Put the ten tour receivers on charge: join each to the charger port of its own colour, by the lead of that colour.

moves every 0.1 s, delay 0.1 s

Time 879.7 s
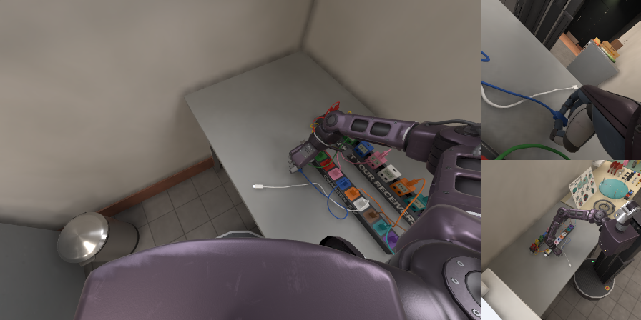C563 R548651320498600499415498447003t515527589i515548591m506537556r492533551l482533546e594570289 E500563

R499492500
R499498500m500501499r500501498l500501498
hold
hold
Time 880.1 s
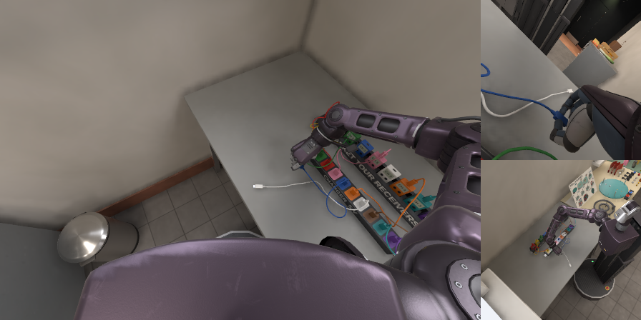C563 R548646320498600499415498447003t515527589i515548591m506537554r492534549l482534544e595567288 E500563

R503487498500505500500
R507474497501512501500t501507498i502493497m500500499r499501500
R512463496503522502500
R514460496505530502500e531475459
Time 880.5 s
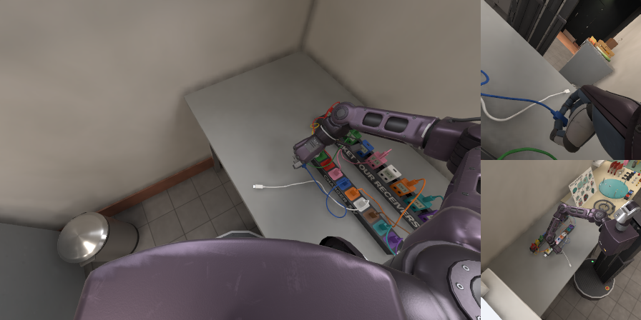C563 R549642319497600500412497453003t515527589i515548591m506538553r492534547l482535543e599565285 E500563

R517463497506535502500i500492496r500501499e529475454
R518467499506537502500
R521473502506537501500
R524476504506536500500
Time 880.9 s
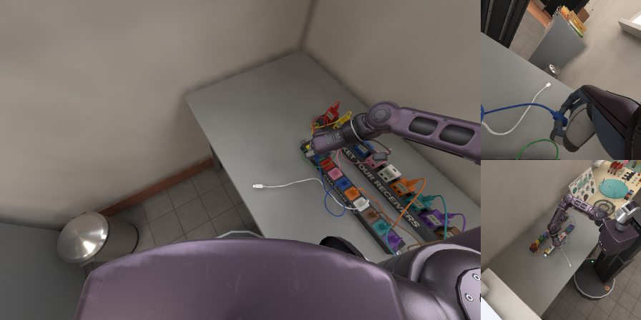C563 R556627319497600509400497496003t515527590i515548592m506538552r491536547l482535543e610555268 E500563

R527480506506536499500
R528483507505536499500
R530486508505537498500
R533488509505537497500
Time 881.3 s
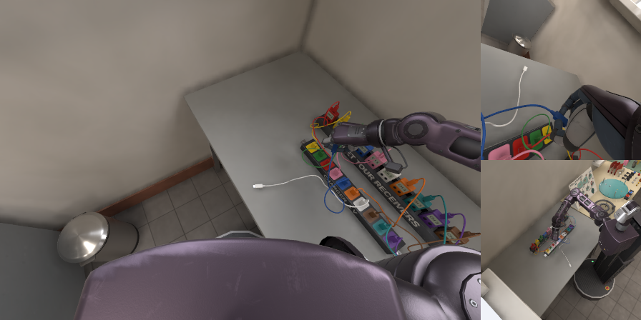C563 R567619321504598517410496544003t515527590i515548592m506538552r491536547l482535543e614551252 E500563

R536488511505537497500
R537488512504534497500
R532489510503523497500
R523492507502512498500
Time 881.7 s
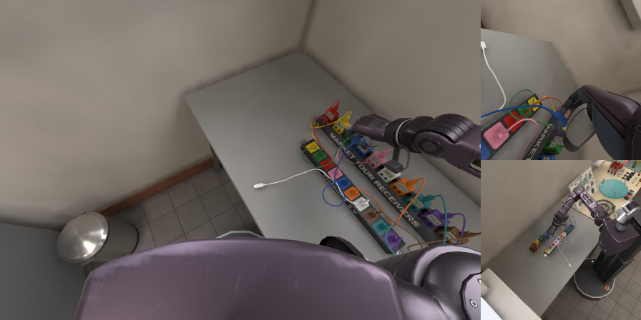C563 R581614325516597518441495581003t515527590i515548592m506538552r491536547l482535543e615550243 E500563

R512495504
R504498502
hold
hold
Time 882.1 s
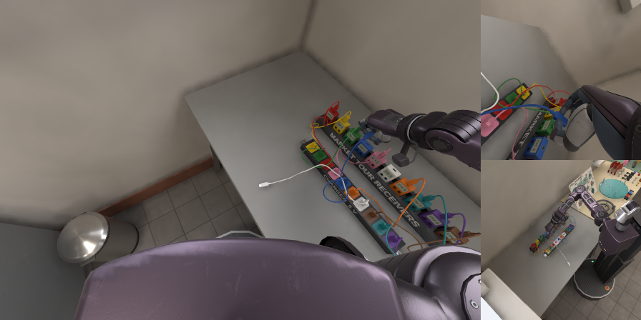C563 R588612327520596518450494586003t515527590i515548592m506538552r491536547l482535543e615549242 E500563

hold
hold
hold
R498501500
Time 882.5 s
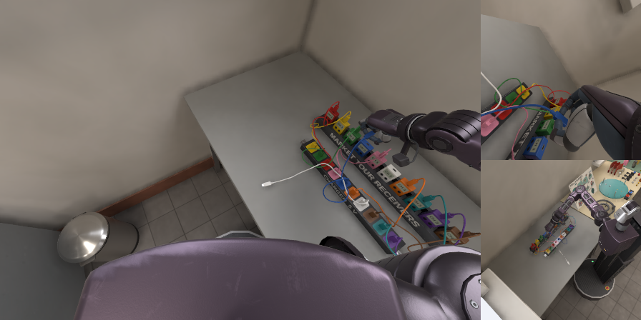C563 R588612327520596518450494586003t515527590i515548592m506538552r491536547l482535543e615549242 E500563

hold
hold
hold
hold
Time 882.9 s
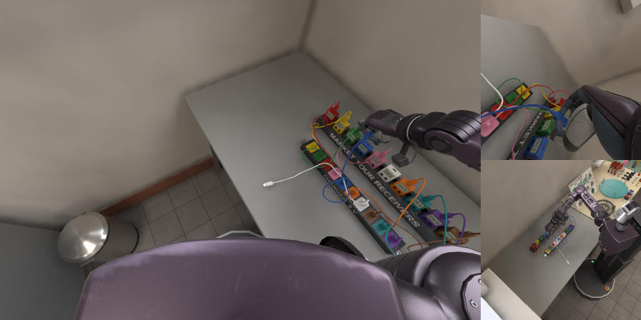C563 R588612327520596518450494586003t515527590i515548592m506538552r491536547l482535543e615549242 E500563

hold
hold
hold
R514503508
R530508515
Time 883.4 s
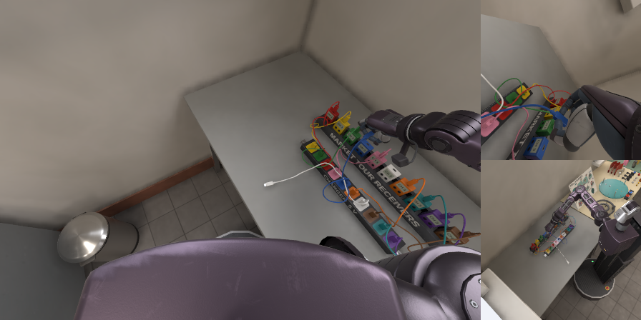C563 R588612327520596518450494586003t515527590i515548592m506538552r491536547l482535543e615549242 E500563

R540513520
R539516519
R532523517
R523531513500501499500
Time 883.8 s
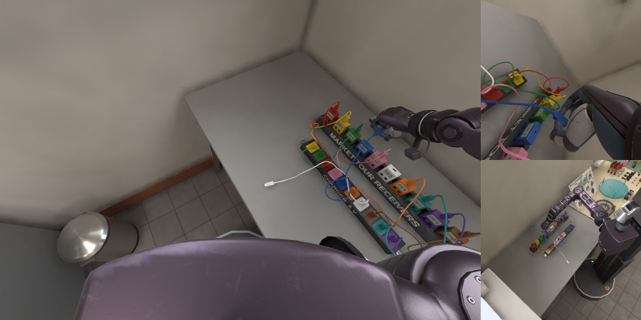C563 R601617334519597518450494586003t515527590i515548592m506538552r491536547l482535543e615550246 E500563

R513534508
R506531504
R502520501e498504512
R500508500
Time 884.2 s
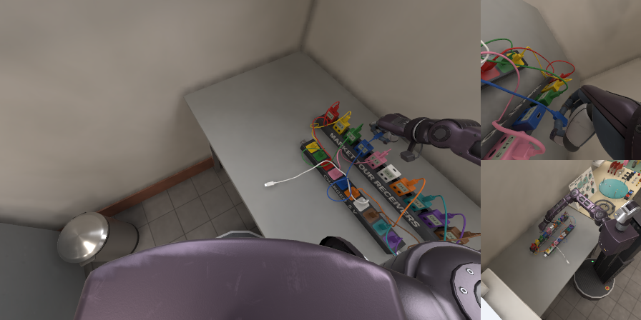C563 R608631338520596517450495587003t515527590i515548592m506538552r491536547l482535543e613554255 E500563

hold
hold
hold
hold
